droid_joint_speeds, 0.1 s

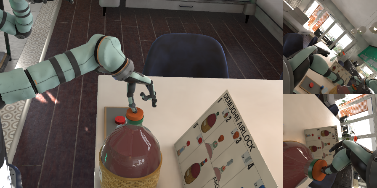R joints 71 82 -43 76 90 -78 15, 619 -511 317, 9 -42 -90, 98 20 0, 35, tips 8 7 103, 13 73 105, 5 36 62. L joints 57 24 -21 138 46 -90 153, 456 -10 449, 27 -96 2, -96 -27 5, 81, tips 13 10 103, 18 -89 104, 3 -89 105. Torso joints 208. Base. Camera 319 -1214 884, 31 76 -57, 94 -32 9

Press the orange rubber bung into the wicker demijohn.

[0.20, 0.04, 0.02, 0.05, 0.12, -0.29, 0.10, 0.51, 0.011, -0.004, 0.001, 0.000, 0.000, 0.000, 0.000, 0.000, 0.000, -0.02, 0.02, 0.03, 0.06, 0.03, -0.03, 0.02, 0.00, 0.000, 0.000, 0.000, 0.000, 0.000, 0.000, 0.000, 0.000, 0.000, 0.001, 0.000, -0.001, -0.01]
